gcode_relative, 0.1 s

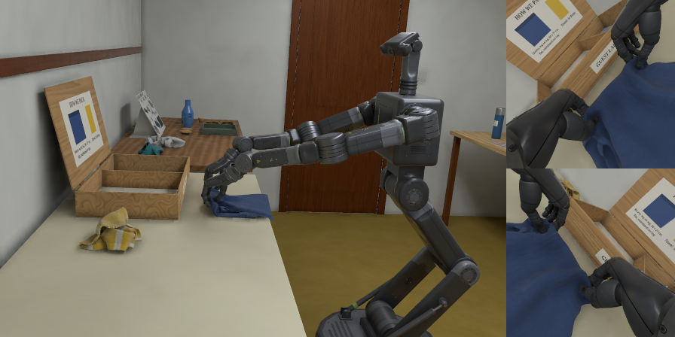R 720 -90 859, 12 6 -99, 91 40 14, 0, tips 30 44 122, 22 59 127, 7 49 124, -12 47 121, -28 49 110. L 721 85 859, 12 -6 -99, -90 41 -14, 0, tips 21 -48 120, 16 -63 126, 5 -56 126, -13 -51 122, -27 -53 109. Base. Camera 730 1899 1447, -8 -97 -24, -100 7 5

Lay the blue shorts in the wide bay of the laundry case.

T1 G91 G1 X0.5 Y0.6 Z0.1 A0.0 B0.0 C0.0 S16.2
T1 M100 (thumb) -1.8 -24.2 5.0
T1 M100 (index) 0.7 16.1 2.1
T1 M100 (middle) 0.2 14.1 1.9
T1 M100 (ring) -0.2 10.8 -0.8
T1 M100 (little) 0.9 8.6 0.0
T2 G91 G1 X0.9 Y0.0 Z-0.5 A0.0 B0.0 C0.0 S19.0
T2 M100 (thumb) -1.8 24.0 5.0
T2 M100 (index) 0.6 -16.5 2.8
T2 M100 (middle) -0.4 -14.0 3.0
T2 M100 (ring) 0.0 -11.5 -1.1
T2 M100 (little) -0.2 -8.5 -0.8
